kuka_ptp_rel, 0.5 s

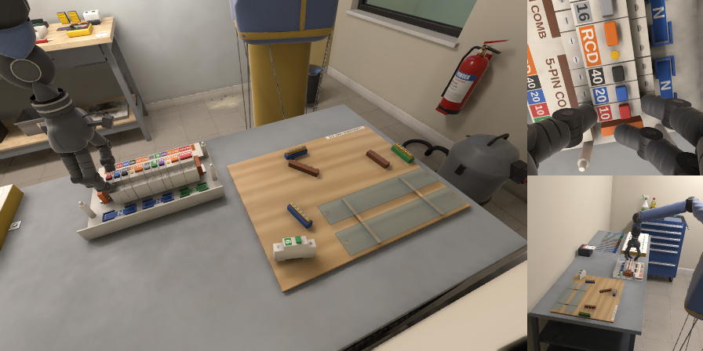R joints 106 58 -123 95 -69 6 119, 759 -521 934, 2 1 -100, 99 11 2, 28, tips 0 -29 175, 15 34 178, -15 10 172. Torso joints 763. Base. Camera 1186 -134 1337, -70 1 -71, 5 100 -3

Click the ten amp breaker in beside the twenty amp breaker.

PTP_REL {A1 0.15, A2 0.15, A3 0.06, A4 0.41, A5 -0.12, A6 -0.18, A7 0.23}
GRIP(58.2)
SET_thumb({thumb_x 0.0, thumb_y -13.2, thumb_z 1.2})
SET_index({index_x 0.0, index_y 6.3, index_z 0.2})
SET_middle({middle_x 0.0, middle_y 24.5, middle_z 4.5})
